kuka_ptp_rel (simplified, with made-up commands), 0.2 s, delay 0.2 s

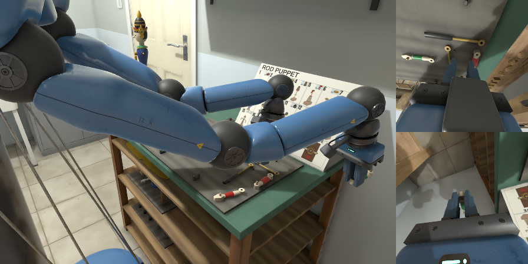R joints 5 54 52 3 -93 -13, 763 -266 96, 24 3 -97, -14 99 0, 16. L joints -25 54 48 8 -111 42, 614 -60 68, -19 -5 -98, 26 -96 0, 28. Torso joints 543. Base. Camera 186 -659 520, 31 84 -45, 94 -34 0

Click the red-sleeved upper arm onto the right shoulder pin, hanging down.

R: GRIP(0.0)
L: PTP_REL {A1 -0.92, A2 -0.28, A3 0.80, A4 -1.92, A5 0.57, A6 -7.72}
